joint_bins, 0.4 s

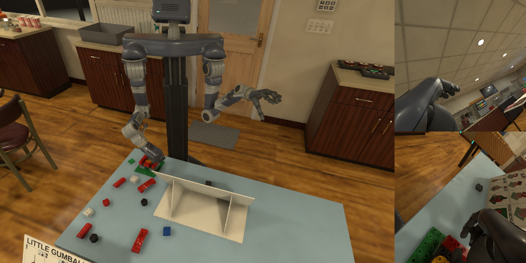R joints -7 -5 12 105 36 -89 -70, 349 -129 55, -3 0 -100, 38 93 -1, 11, tips 19 28 106, 18 64 107, 6 45 64, -10 42 58, -22 41 52. L joints 24 7 17 130 43 -39 -31, 467 390 449, 89 24 -37, -36 -9 -93, 96, tips 15 12 123, 21 -106 124, 4 -106 125, -13 -107 122, -28 -104 102. Torso joints 590. Base. Camera 1244 -9 955, -78 10 -61, 10 99 3

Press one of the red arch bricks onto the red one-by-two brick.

134 157 133 117 115 130 158 32 128 128 128 128 129 128 128 128 132 128 128 131 129 127 131 128 128 128 128 128 128 128 255 128 128 128 128 128 128 128 128 128 128 128 128 128 128 128 128 128 128 128
